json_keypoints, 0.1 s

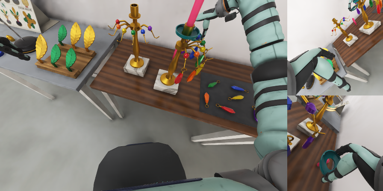R 672 -319 200, 2 -2 -100, 68 74 0, 73, tips 13 -4 105, 17 82 105, 3 82 105. L 361 260 319, 0 -1 -100, -94 34 -1, 81, tips 13 10 103, 18 -89 104, 3 -90 105. Base. Head -6 47. Camera 201 -8 475, 47 -7 -88, -10 -99 3
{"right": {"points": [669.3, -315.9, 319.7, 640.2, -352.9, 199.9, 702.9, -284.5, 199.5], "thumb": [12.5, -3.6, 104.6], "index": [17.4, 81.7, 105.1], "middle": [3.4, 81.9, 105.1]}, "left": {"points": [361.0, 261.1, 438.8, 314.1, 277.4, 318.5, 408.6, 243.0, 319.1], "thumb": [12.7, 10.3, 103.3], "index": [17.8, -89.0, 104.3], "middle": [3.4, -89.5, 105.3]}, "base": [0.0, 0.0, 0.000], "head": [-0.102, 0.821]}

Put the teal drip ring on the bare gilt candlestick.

{"right": {"points": [670.2, -302.4, 370.5, 641.3, -328.7, 250.5, 704.3, -283.0, 250.6], "thumb": [12.8, 12.1, 106.3], "index": [17.0, 71.9, 106.2], "middle": [3.5, 77.0, 105.1]}, "left": {"points": [361.0, 261.6, 438.7, 314.2, 277.8, 318.4, 408.7, 243.4, 319.0]}}
